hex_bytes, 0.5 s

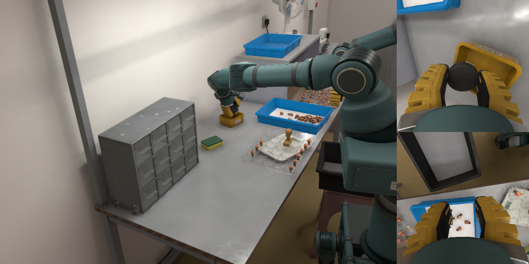R 530 582 1351, 0 100 0, -53 0 -85, 37. L 119 670 1533, 36 86 37, -59 52 -62, 42. Camera 741, -3 45 89, 100 7 0

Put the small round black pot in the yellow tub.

8008008008008008009738118AE92E7F58638CA968
